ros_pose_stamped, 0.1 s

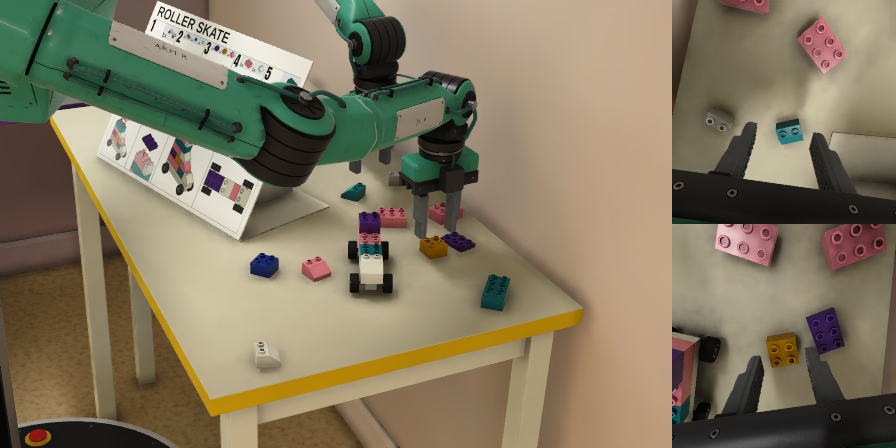R 620 147 47, 1 0 -100, 85 53 1, 42. L 507 317 73, -1 1 -100, -72 -70 0, 54. Base. Camera 585 -1294 799, -7 88 -47, 100 10 3
right_pose: {position: {x: 0.6198, y: 0.1469, z: 0.0468}, orientation: {x: 0.483, y: 0.875, z: 0.002, w: 0.005}}
right_gripper: {position: 0.0424}
left_pose: {position: {x: 0.5068, y: 0.3168, z: 0.0733}, orientation: {x: -0.921, y: 0.390, z: 0.006, w: 0.001}}
left_gripper: {position: 0.0541}
base: {forward: 0.0000, left: 0.0000, turn_left: 0.000}

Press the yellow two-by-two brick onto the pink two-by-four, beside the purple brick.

right_pose: {position: {x: 0.6198, y: 0.1470, z: 0.0396}, orientation: {x: 0.484, y: 0.875, z: 0.002, w: 0.006}}
left_pose: {position: {x: 0.5068, y: 0.3170, z: 0.0730}, orientation: {x: -0.921, y: 0.390, z: 0.006, w: 0.000}}
base: {forward: -0.0001, left: 0.0000, turn_left: 0.000}
